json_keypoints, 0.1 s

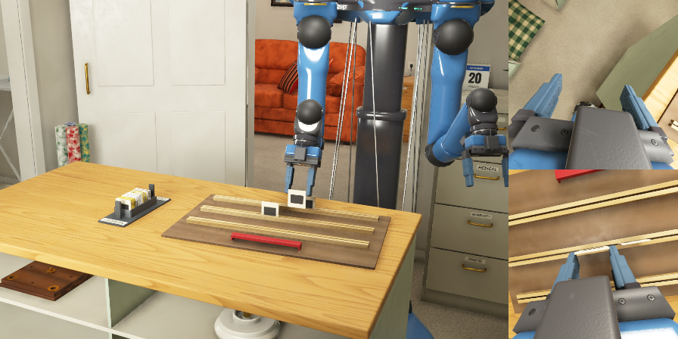R 514 -147 98, 44 0 -90, -1 -100 0, 49. L 411 344 147, 45 17 -88, 36 -93 0, 94. Base. Camera 1998 205 629, -91 -29 -30, -31 95 1
{"right": {"points": [461.0, -147.0, 206.1, 514.2, -112.8, 98.4, 513.4, -182.0, 98.2]}, "left": {"points": [357.3, 323.4, 252.3, 431.1, 290.5, 146.9, 390.3, 397.0, 146.8]}, "base": [0.0, 0.0, 0.000]}

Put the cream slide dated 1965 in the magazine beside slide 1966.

{"right": {"points": [461.9, -184.3, 222.2, 514.7, -152.7, 114.3, 513.8, -217.0, 114.2]}, "left": {"points": [357.3, 323.2, 252.3, 431.1, 290.4, 146.8, 390.4, 396.8, 146.7]}, "base": [0.2, -0.1, 0.000]}
